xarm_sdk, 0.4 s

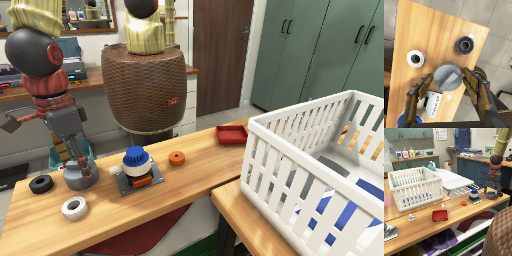R 372 -454 36, 0 1 -100, -100 -3 0, 84. Camera 835 -527 391, -60 61 -52, 71 71 1
arm.set_servo_cartesian([371.7, -454.0, 36.0, 179.9, 0.4, -88.1])
arm.set_gripper_position(541)

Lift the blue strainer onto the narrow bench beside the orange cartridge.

arm.set_servo_cartesian([372.0, -454.7, 42.3, 180.0, 0.4, -88.0])
arm.set_gripper_position(555)
